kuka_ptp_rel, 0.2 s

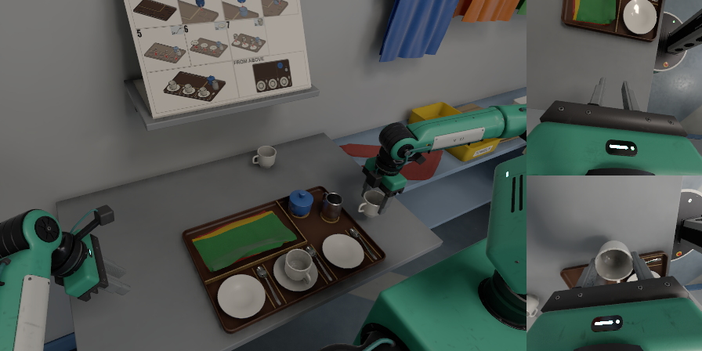R joints 117 48 -110 125 -76 80 -16, 455 -188 91, 0 0 -100, -100 2 0, 62. L joints 71 90 -56 103 122 -96 -71, 444 487 156, 1 -49 -87, -100 0 -1, 30. Torso joints 477. Base. Camera 0 461 774, 65 -39 -65, -46 -88 8

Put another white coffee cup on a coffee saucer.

R: PTP_REL {A1 0.23, A2 -0.32, A3 0.11, A4 1.19, A5 0.54, A6 -0.36, A7 -6.22}
R: GRIP(58.2)
L: PTP_REL {A1 -0.03, A2 0.02, A3 -0.03, A4 0.02, A5 -0.01, A6 0.06, A7 -0.04}
